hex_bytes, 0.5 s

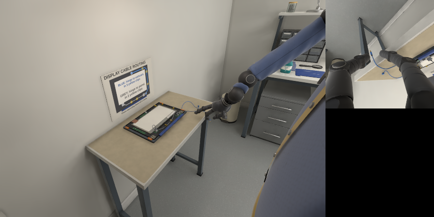R 275 633 905, -31 83 47, -95 -30 -10, 65, tips 0 -38 177, 15 8 177, -15 91 178. Base. Camera 1468, -3 52 85, 100 5 0

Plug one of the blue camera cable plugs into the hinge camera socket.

76773187073179A80092D800800800800800800800800800800800800
